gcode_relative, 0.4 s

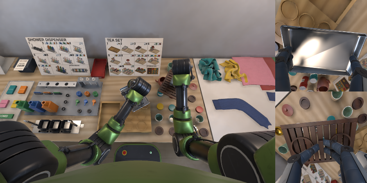R 523 -232 1016, 0 0 -100, -87 50 0, 6, tips 0 -11 144, 12 12 146, -12 12 146. L 464 18 943, 0 0 -100, 86 50 0, 126, tips 0 84 141, 12 -81 143, -12 -81 143. Base. Head 0 62. Camera 99 -2 1694, 47 0 -88, 0 -100 0

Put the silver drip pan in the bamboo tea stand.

T1 G91 G1 X-0.5 Y0.6 Z0.4 A0.1 B0.0 C0.0 S0.0
T2 G91 G1 X0.0 Y0.0 Z0.0 A0.1 B0.0 C0.0 S126.1
M100 (base) -6.8 56.5 -0.1
